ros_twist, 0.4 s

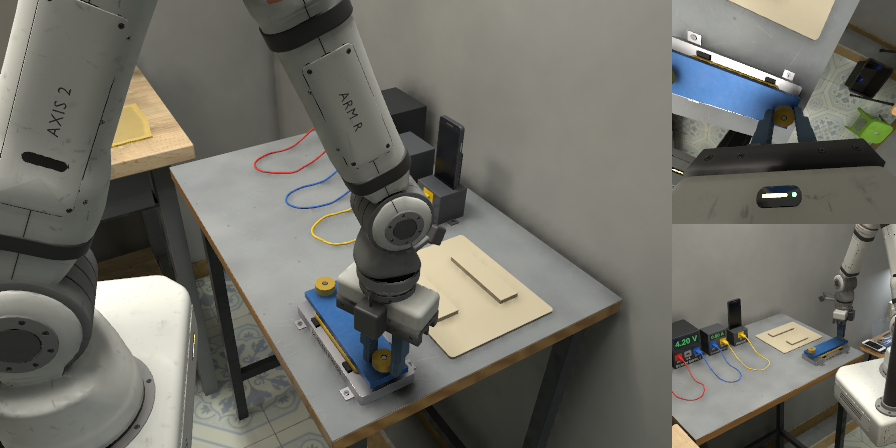R 410 40 55, 0 0 -100, 71 -71 0, 29. Camera 288 -419 598, 11 81 -58, 99 -15 -2

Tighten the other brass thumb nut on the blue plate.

twist: {linear: {x: 0.002, y: 0.000, z: 0.000}, angular: {x: 0.00, y: 0.00, z: -1.02}}
gripper: {position: 0.021}
